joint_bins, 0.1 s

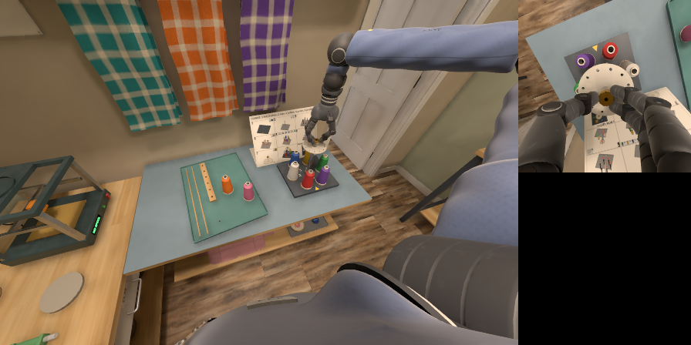R joints 122 63 -124 107 -81 12 65, 687 -505 267, 0 0 -100, 40 91 0, 16, tips 0 -20 176, 15 18 177, -15 19 177. Torso joints 774. Base. Camera 131 -35 760, 65 -21 -73, -31 -95 0

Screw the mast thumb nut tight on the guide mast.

129 128 127 128 129 128 165 2 128 129 127 128 127 128 128 127 127 128 128 128 128
